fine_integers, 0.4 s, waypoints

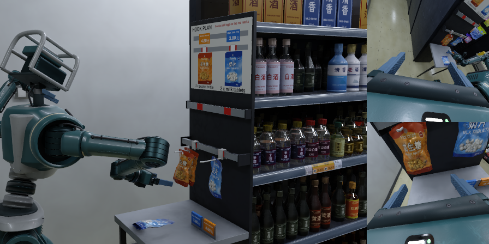R 475 -113 178, 93 11 -35, 10 -99 -4, 110. L 184 466 485, 76 -43 -49, -32 -90 29, 110. Base. Camera -232 -1504 649, 50 85 -15, 86 -50 0
47524,-11297,17838,-25040,-876,-17407,11000,18374,46603,48458,23906,-2065,12857,11000,0,0,0

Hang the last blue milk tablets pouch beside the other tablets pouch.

43206,-13917,12111,-28630,-286,-11831,11000,18386,46621,48447,23908,-2063,12855,11000,-6,-8,0
